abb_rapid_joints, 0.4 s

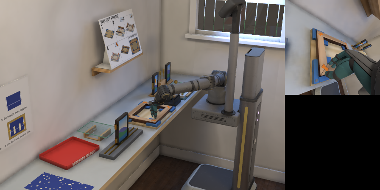R joints -99 76 -75 51 35 90 95, 310 459 69, -2 3 -100, 72 -69 -3, 20, tips 12 23 105, 18 56 106, 3 56 106. Torso joints 483. Base. Camera -647 2527 1102, 42 -83 -37, -89 -45 0
MoveAbsJ [-98.8,75.7,-75.2,51.1,34.6,89.9,94.7], vmax, fine, tool0;
g_MoveTo 19.8;
Set_thumb [12.4,23.3,104.7];
Set_index [17.9,55.7,106.0];
Set_middle [3.5,55.7,105.8];
Set_torso [483.0];
Set_base [0.0,0.0,0.0];

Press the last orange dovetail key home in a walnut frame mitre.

MoveAbsJ [-107.7,60.1,-71.5,68.2,19.0,86.3,92.1], vmax, fine, tool0;
g_MoveTo 57.7;
Set_thumb [12.3,2.0,104.8];
Set_index [18.0,76.9,105.4];
Set_middle [3.4,76.8,105.2];
Set_torso [483.9];
Set_base [0.0,-0.1,0.0];
